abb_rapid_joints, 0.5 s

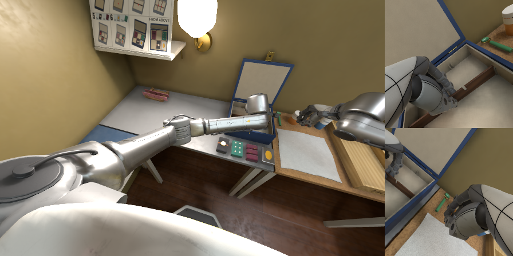R joints 51 80 -63 118 50 -53 59, 642 -368 144, 0 0 -100, 100 8 0, 0, tips 21 63 125, 25 79 135, 7 62 135, -12 52 128. L joints 58 1 -58 73 13 -77 68, 707 -158 66, 8 -4 -100, -99 11 -9, 1, tips 17 -42 135, 24 -60 135, 7 -58 135, -11 -47 60. Torso joints 691. Base. Camera 128 18 604, 60 18 -78, 28 -96 0
T_ROB_R: MoveAbsJ [51.3,80.2,-63.3,117.6,50.4,-53.0,58.6], vmax, fine, tool0;
T_ROB_R: g_MoveTo 0.0;
T_ROB_R: Set_thumb [21.3,62.6,125.1];
T_ROB_R: Set_index [24.6,78.8,135.2];
T_ROB_R: Set_middle [6.9,61.6,135.3];
T_ROB_R: Set_ring [-12.3,51.7,128.5];
T_ROB_L: MoveAbsJ [58.3,1.4,-58.4,72.6,13.0,-77.5,67.6], vmax, fine, tool0;
T_ROB_L: g_MoveTo 1.4;
T_ROB_L: Set_thumb [17.0,-41.7,134.7];
T_ROB_L: Set_index [24.4,-60.1,135.3];
T_ROB_L: Set_middle [6.8,-58.5,135.2];
T_ROB_L: Set_ring [-10.6,-46.6,60.4];
Set_torso [691.0];
Set_base [0.0,0.0,0.0];

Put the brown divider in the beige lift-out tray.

T_ROB_R: MoveAbsJ [51.3,80.3,-63.3,117.7,50.4,-53.0,58.6], vmax, fine, tool0;
T_ROB_R: Set_thumb [21.0,62.6,125.1];
T_ROB_R: Set_middle [6.9,61.7,135.4];
T_ROB_R: Set_ring [-12.3,51.9,128.7];
T_ROB_L: MoveAbsJ [58.3,1.3,-58.4,72.5,13.0,-77.4,67.6], vmax, fine, tool0;
T_ROB_L: g_MoveTo 15.9;
T_ROB_L: Set_thumb [15.9,-32.9,134.3];
T_ROB_L: Set_index [25.4,-68.1,135.3];
T_ROB_L: Set_middle [6.8,-66.6,135.2];
T_ROB_L: Set_ring [-10.6,-44.6,65.4];
